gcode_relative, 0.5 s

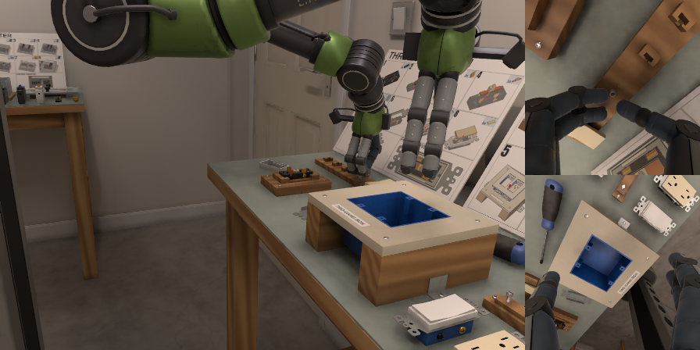R 461 -360 177, -1 0 -100, -77 -64 1, 126, tips 0 -75 146, 12 74 147, -12 74 147. L 604 -30 23, -1 -1 -100, 83 55 -2, 8, tips 0 13 128, 12 -13 130, -12 -12 130. Base. Camera 80 -762 310, 35 88 -32, 93 -37 2

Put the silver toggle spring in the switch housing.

T2 G91 G1 X-0.5 Y1.1 Z-4.3 A0.0 B0.0 C0.0 S12.8
